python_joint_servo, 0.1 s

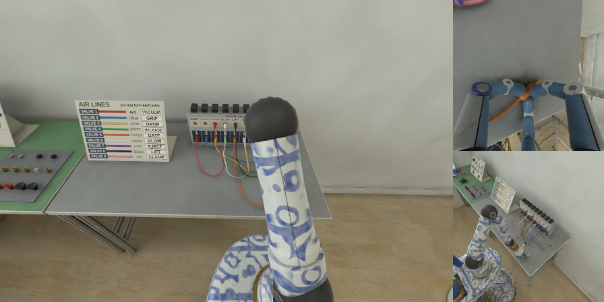R joints -22 38 -25 143 47 -19 76, 400 -127 856, 27 -47 -84, -54 -80 27, 11, tips 0 -14 132, 10 6 130, -12 8 132. Torso joints 572. Base. Head 0 48. Camera 19 151 1595, 67 0 -74, 0 -100 0
arm.servo_j([-0.380, 0.658, -0.433, 2.495, 0.824, -0.339, 1.333])
arm.gripper.move(0.011)
arm.move_thumb(0.000, -0.014, 0.132)
arm.move_index(0.010, 0.006, 0.130)
arm.move_middle(-0.012, 0.008, 0.132)
torso.move(0.572)
base.move(0.000, 0.000, 0.000)
head.move(0.000, 0.836)

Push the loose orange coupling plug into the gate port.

arm.servo_j([-0.518, 0.652, -0.554, 2.491, 0.957, -0.248, 1.239])
arm.gripper.move(0.000)
arm.move_thumb(0.000, -0.007, 0.127)
arm.move_index(0.005, 0.003, 0.128)
arm.move_middle(-0.003, 0.000, 0.124)
